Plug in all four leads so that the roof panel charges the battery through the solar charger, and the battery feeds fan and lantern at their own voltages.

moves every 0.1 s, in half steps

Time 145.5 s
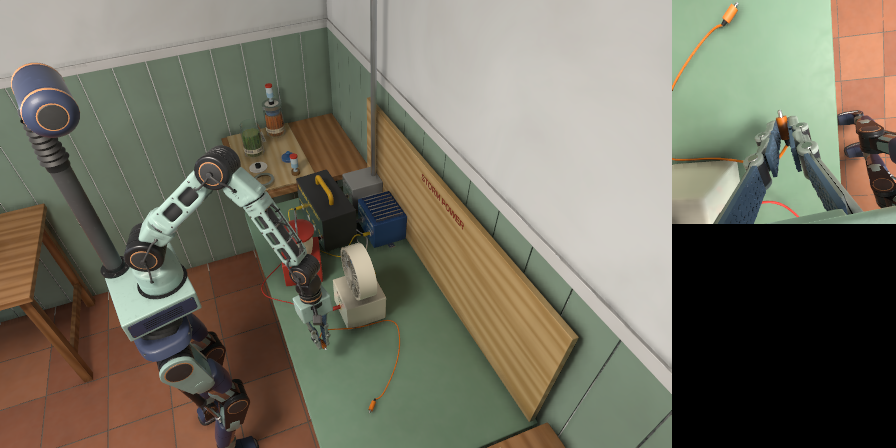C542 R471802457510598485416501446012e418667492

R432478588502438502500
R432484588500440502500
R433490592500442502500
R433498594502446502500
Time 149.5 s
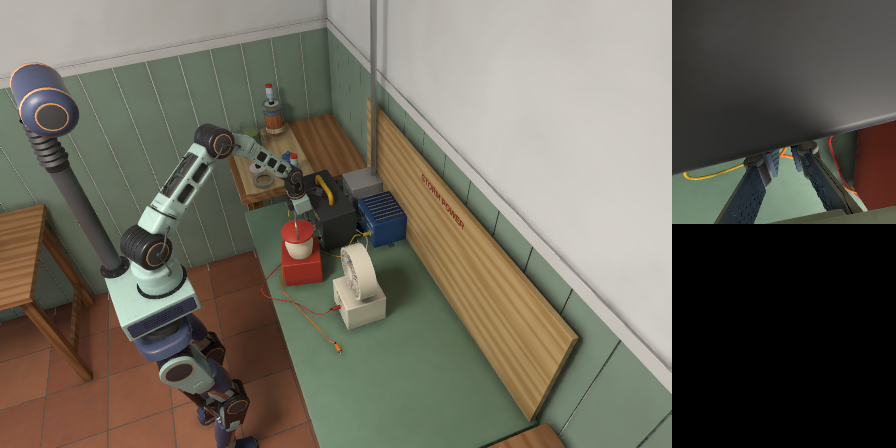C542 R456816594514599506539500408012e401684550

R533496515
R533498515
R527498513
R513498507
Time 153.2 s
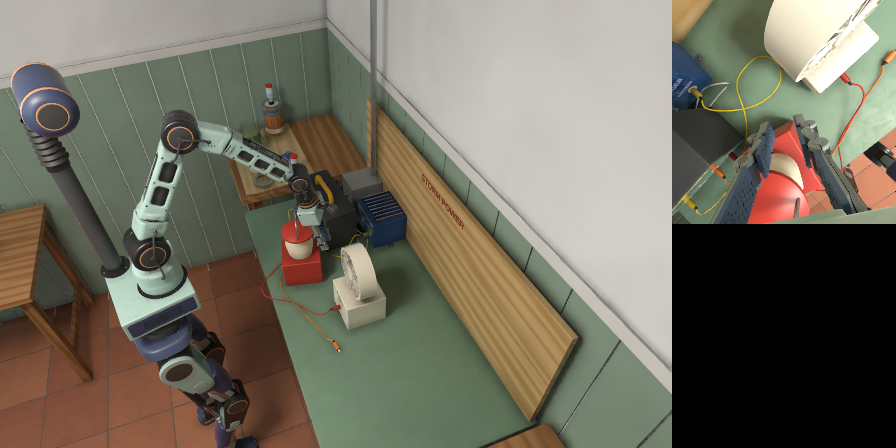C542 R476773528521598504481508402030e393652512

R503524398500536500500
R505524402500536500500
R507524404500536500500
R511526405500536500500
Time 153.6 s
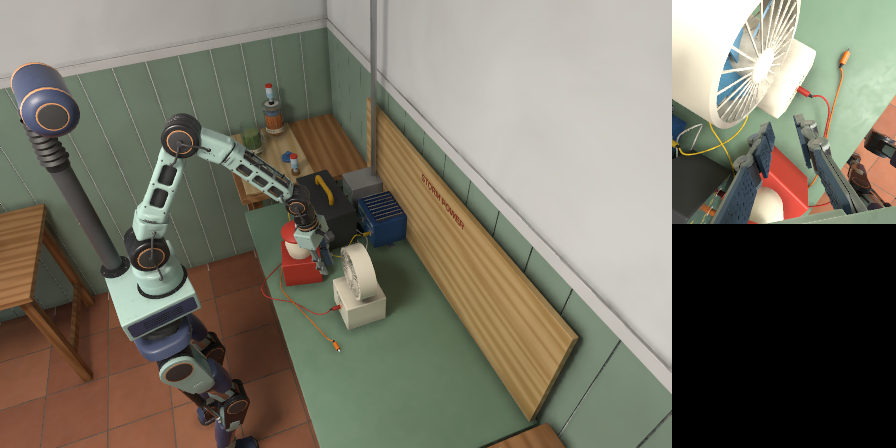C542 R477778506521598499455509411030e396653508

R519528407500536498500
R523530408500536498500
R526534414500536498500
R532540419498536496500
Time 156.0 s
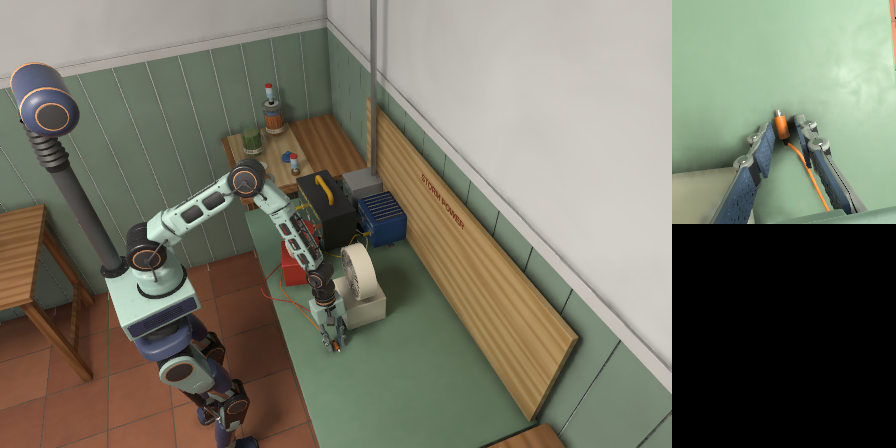C542 R482826467510597480410500456030e431687508

R500506502500500500490
R500506502500500500490
R500506502500500500490
R500504500500500500480
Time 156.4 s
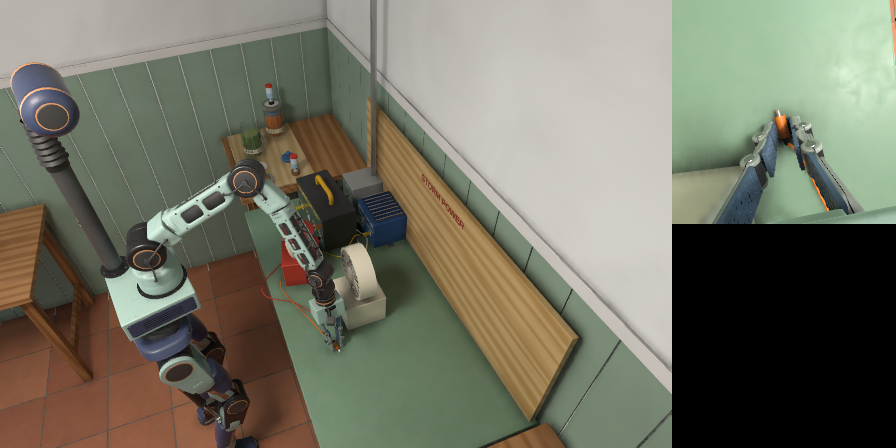C542 R482826468510597479410500456018e431688508

hold
R500504500
hold
hold
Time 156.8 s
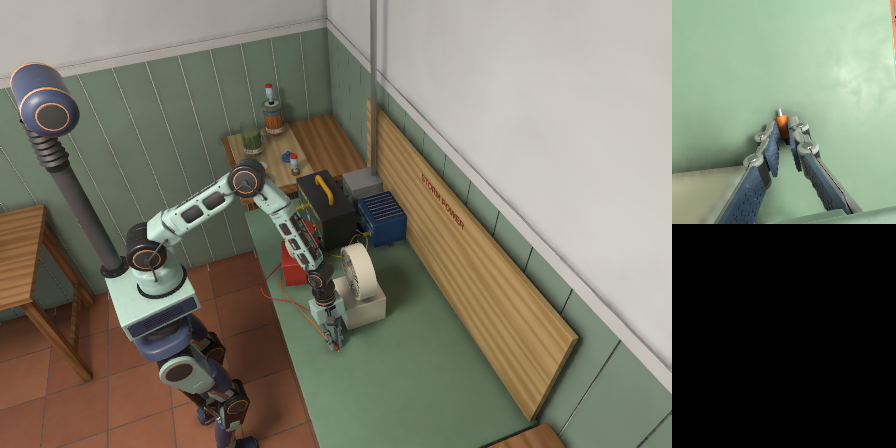C542 R482826468510597479410500456013e431688508

hold
hold
R498478502
R492452503502498500500
R473434512502494500500
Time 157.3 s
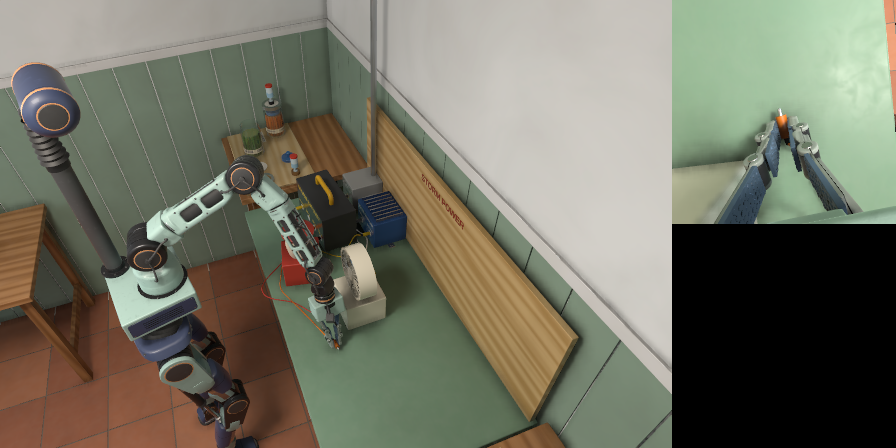C542 R481821468511597480411500455013e428683508

R452434518500488500500
R433444528498482502500
R418454535500478502500
R414460542500478502500
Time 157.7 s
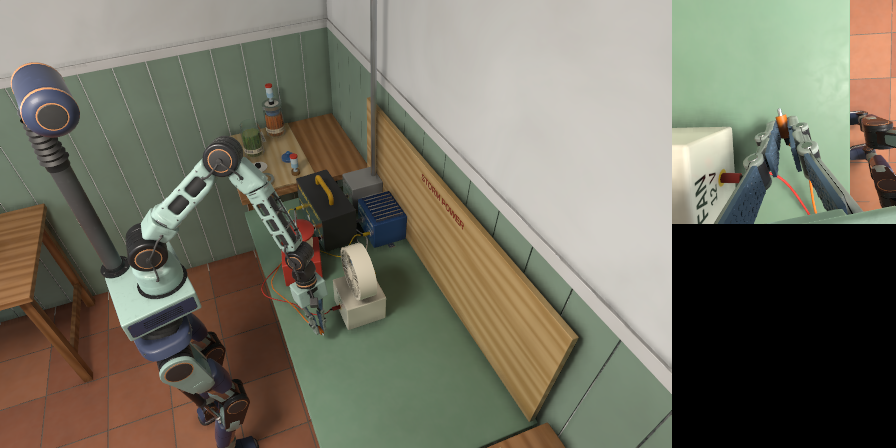C542 R468809474513597482417501444013e416668509

R415466546500478502500
R424480561500478502500
R435492574500478502500
R440500585500476502500
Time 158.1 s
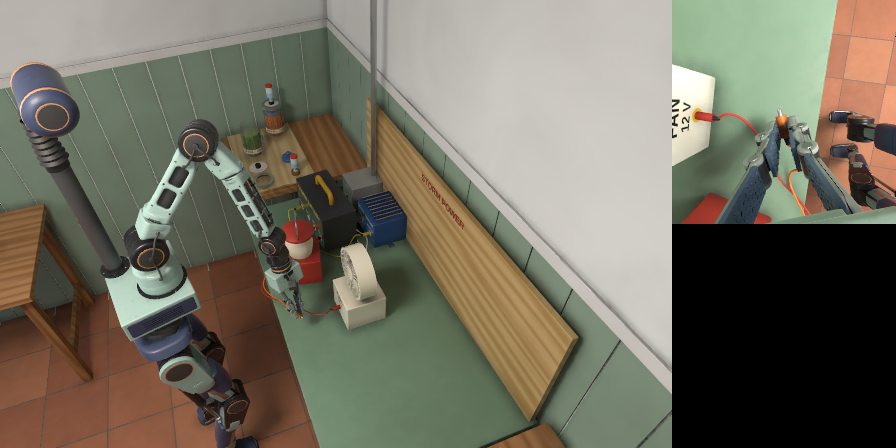C542 R451804487516597484428501431013e403658513

R444506587500476502500
R444508585500476500500
R442510585502474500500
R440512583502474502500
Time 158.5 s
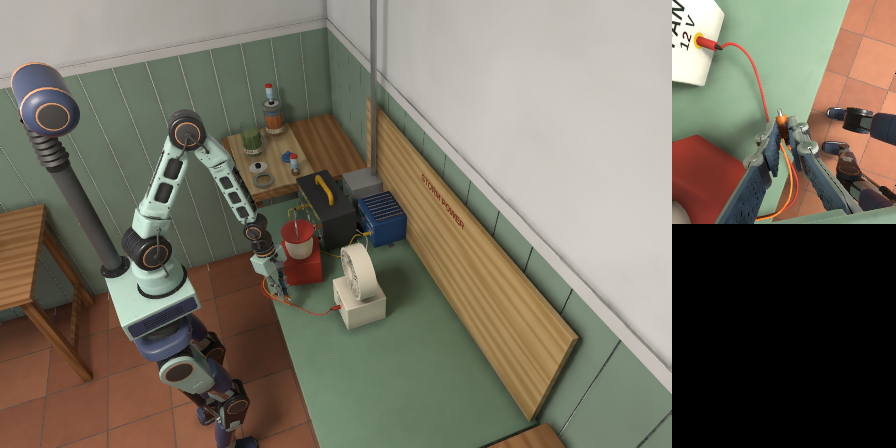C542 R438805505519597487442500418013e393656522

R442516585500472502500
R446518583500468500500
R450520580502466500500
R459520573502466502500
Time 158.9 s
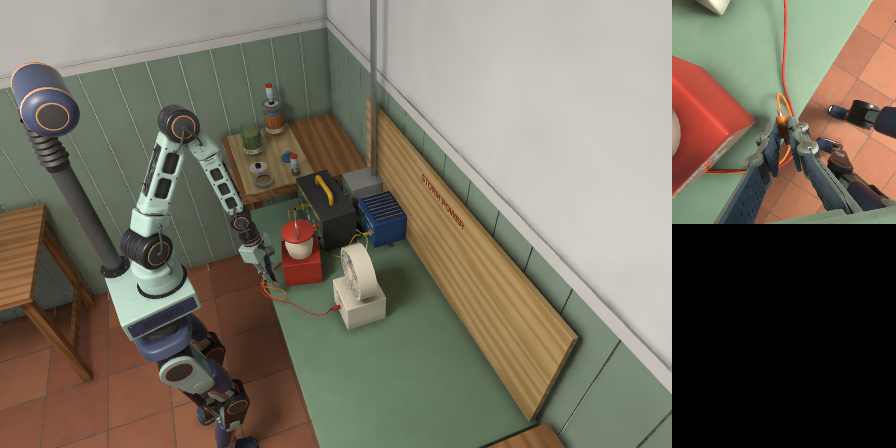C542 R426809523522597491463500407013e386657532

R470520567502466502500
R482516565502464502500
R490514559500464500500
R495512558500466500500
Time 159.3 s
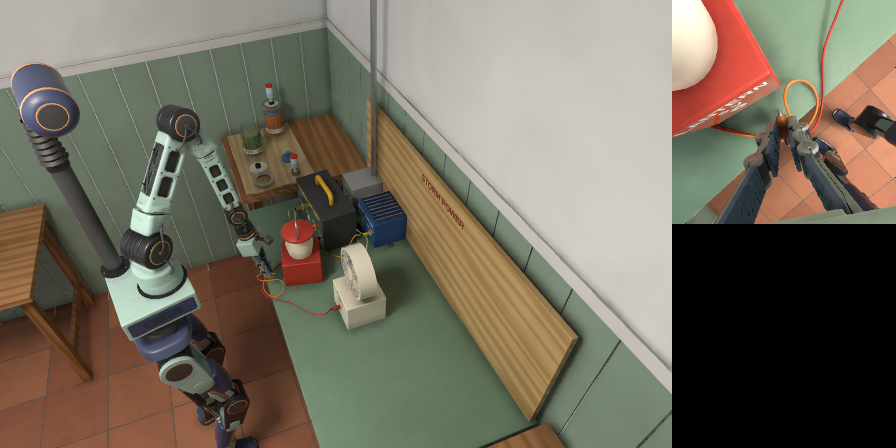C542 R421813536522597497486500401013e384660537

R497510554502468500500
R502508542502474500500
R503506532502480500500
R500504518
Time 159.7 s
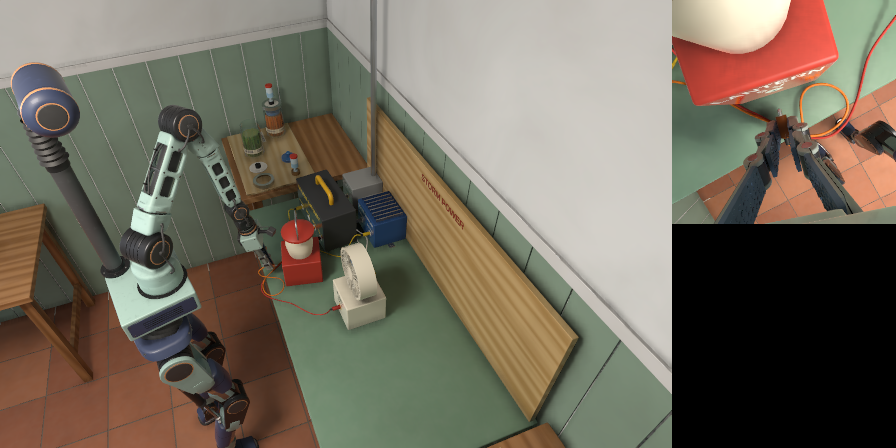C542 R421815546523597502508500400013e384662540

hold
R500500500500500500500
hold
R502498498
R513496495
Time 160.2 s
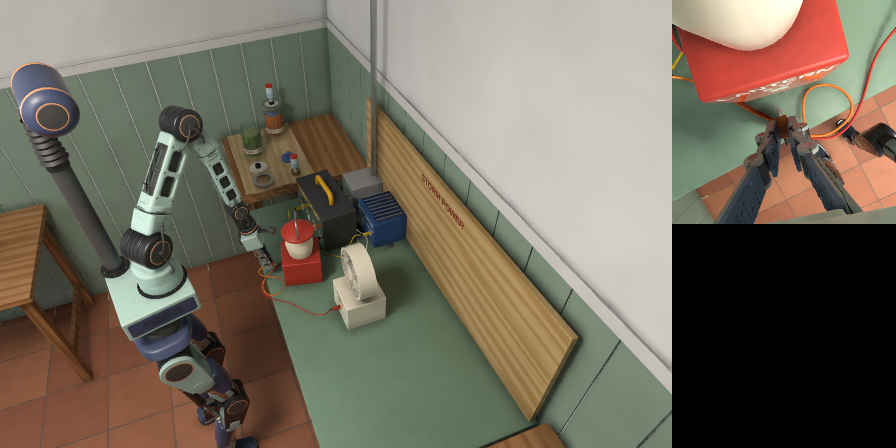C542 R421815548522597503510500401013e385662540

R523494490
R523498494
R514502497
R512506501
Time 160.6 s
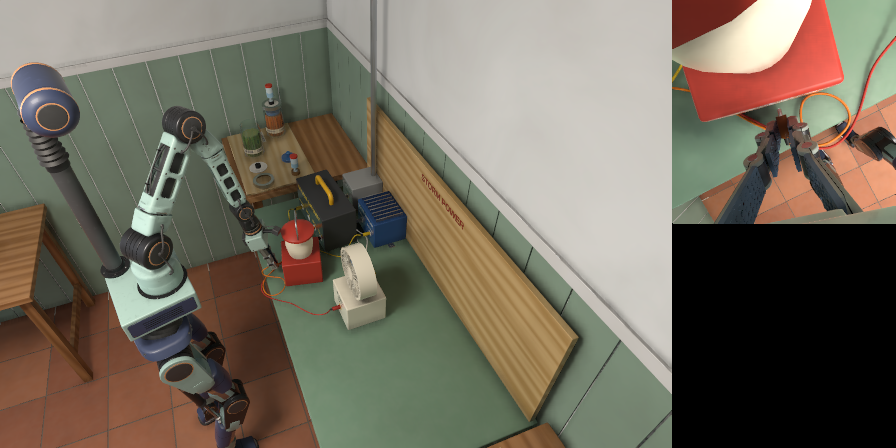C542 R425815546522597503510500401013e387662538

R514506501
R516504501
R518500502
R522498502
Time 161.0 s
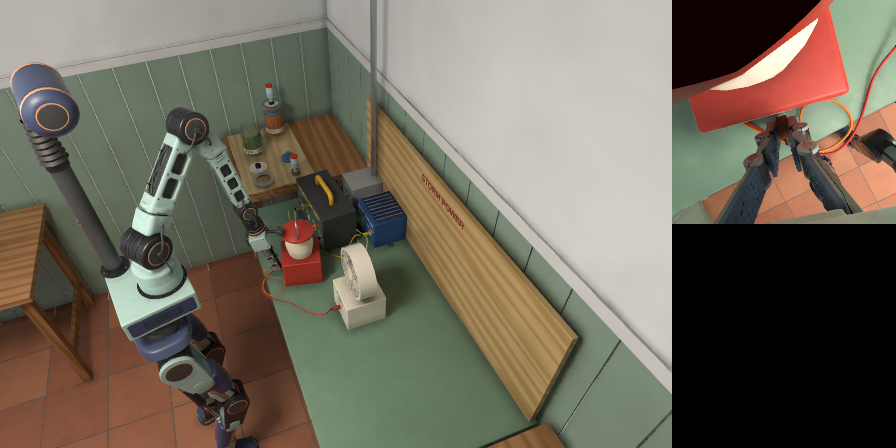C542 R427816546521598502511500401013e390663538

R528496503
R526496504
hold
R510496503
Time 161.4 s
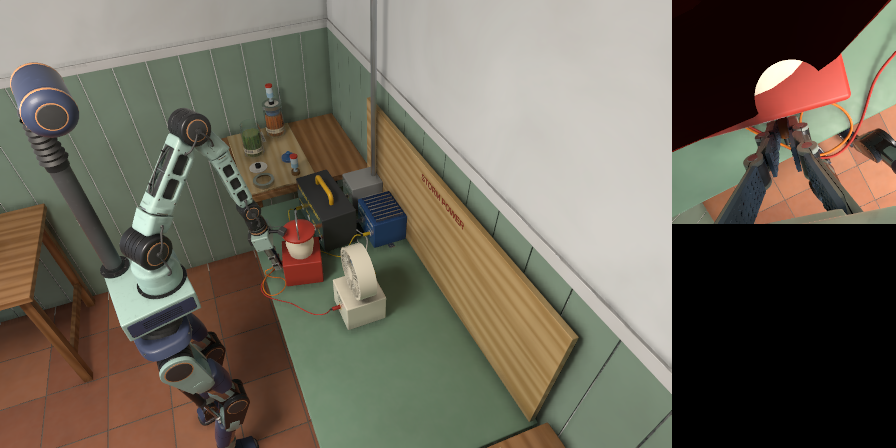C542 R429816546520598502511500401013e391664537

R502498502
R498498502
R496498502
hold
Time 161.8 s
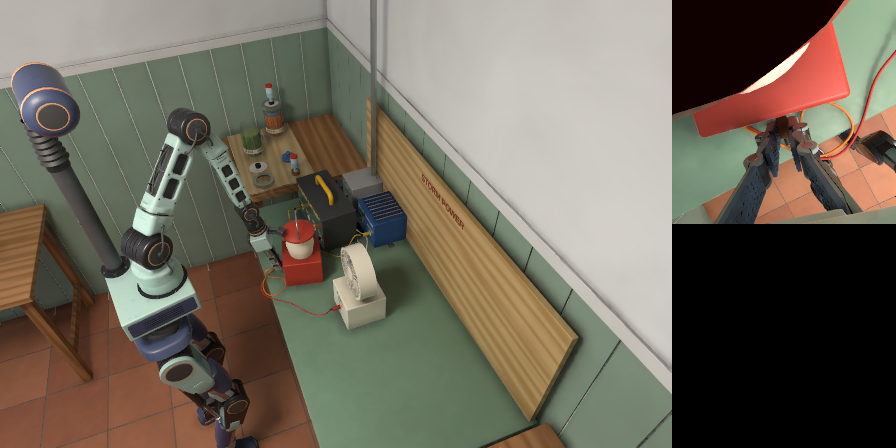C542 R429816547522597502510500401013e390664538

R496496502500500500500
hold
hold
R504498500
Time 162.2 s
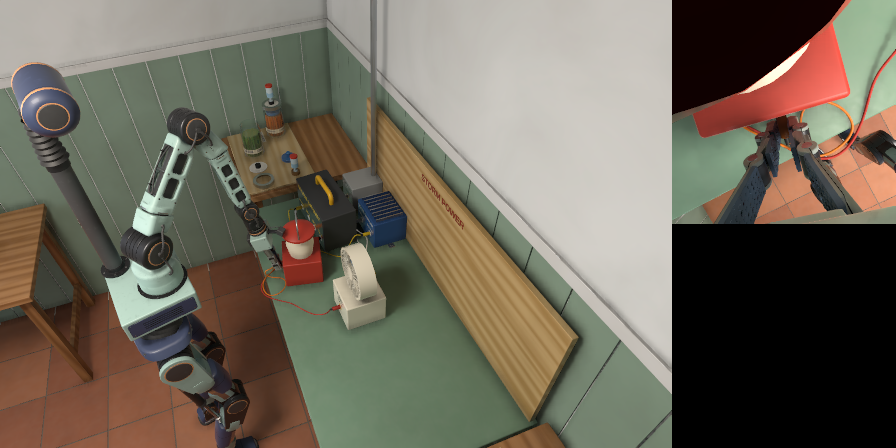C542 R429816547522597502510500400013e390664538

R510498501
R516498501
R520498502
hold
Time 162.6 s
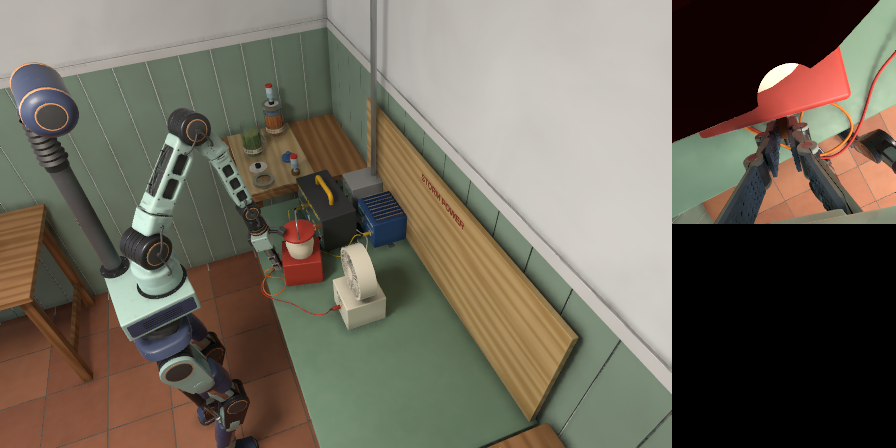C542 R429816547521598502510500401013e391664537

hold
R514500503
R510500501
R508500501
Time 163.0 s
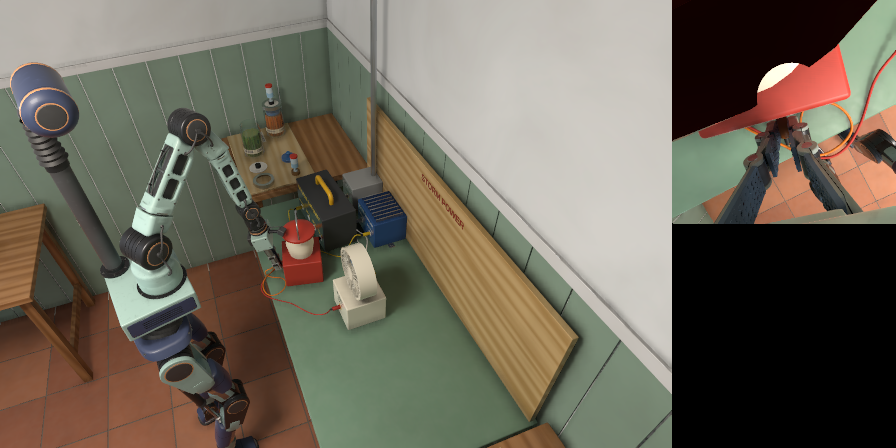C542 R429816547521598502510500401013e391664537

hold
hold
R514500501502502496500
R518500502
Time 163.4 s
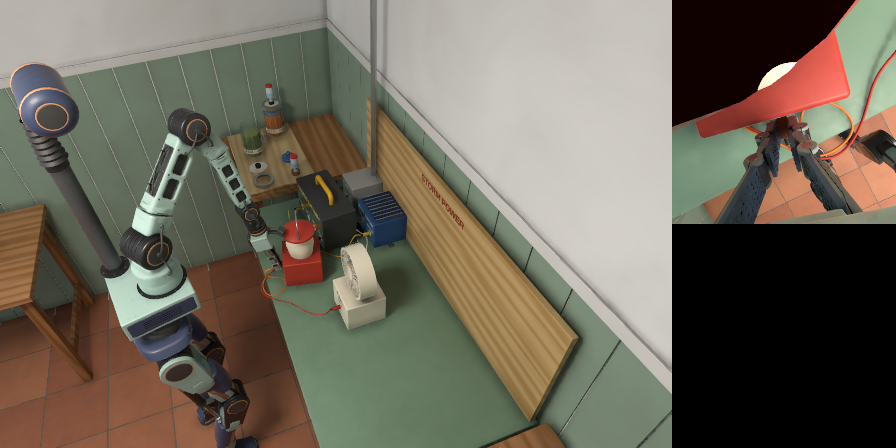C542 R429816547521598503510500401013e391664537

R522498504495502508500
R524496506486502519500
R524494506484500523500
R524496506488500519500
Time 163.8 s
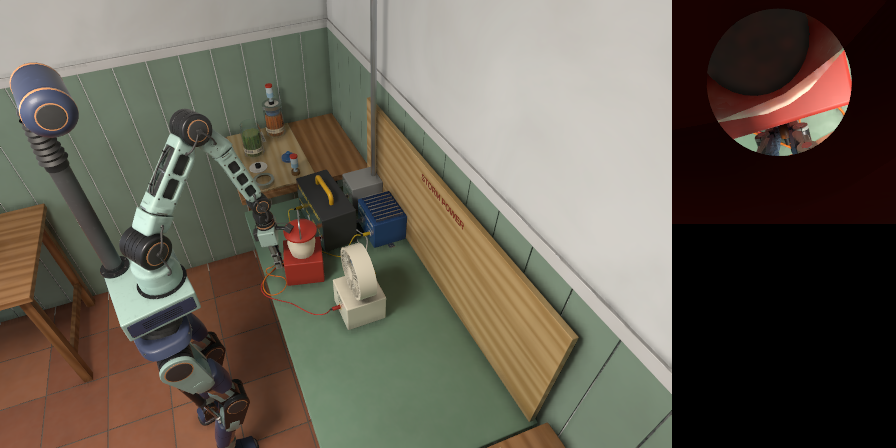C542 R431814547510599495509494401013e392665538

R514502501497498508500
R510512499507498489500
R508512501514500477500
R508506499519500474500
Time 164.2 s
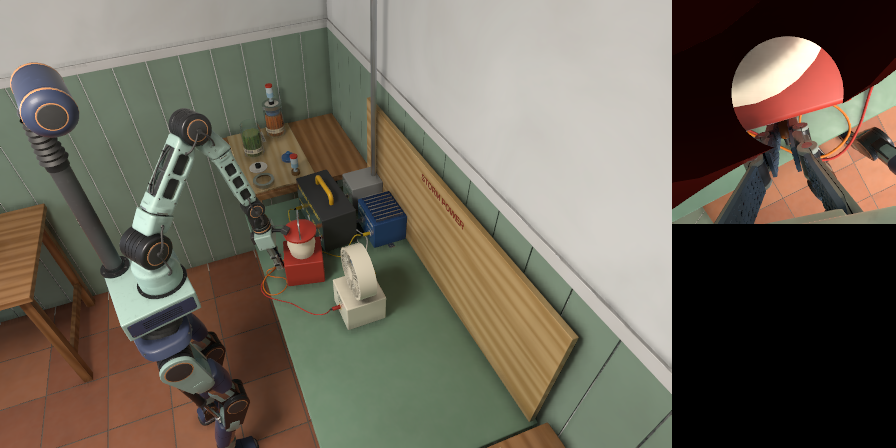C542 R430816547521598501510499400013e391664538

R508508499519500470500
R508508499517502467500
R510508499517502471500
R510508499512502479500
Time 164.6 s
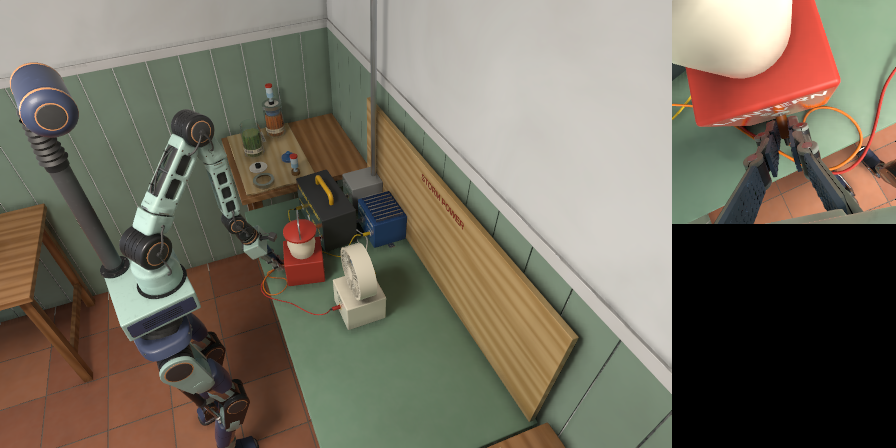C542 R430817546540590514511510401013e392667540

R514504501500502496500
R516500503489502515500
R516498503485502527500
R514496503485500527500
